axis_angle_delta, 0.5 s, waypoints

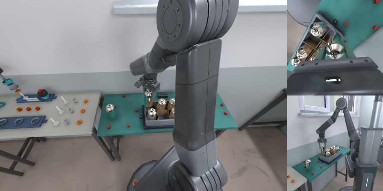R 229 413 181, 0 0 -100, -13 99 0, 55. Base. Camera -119 61 745, 43 50 -75, 76 -65 0

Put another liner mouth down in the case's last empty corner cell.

position: 0.8 -1.5 0.0; rotation: -0.70 -0.72 -0.03 0.3; gripper: 5.0
base: 0.0 -0.1 0.0
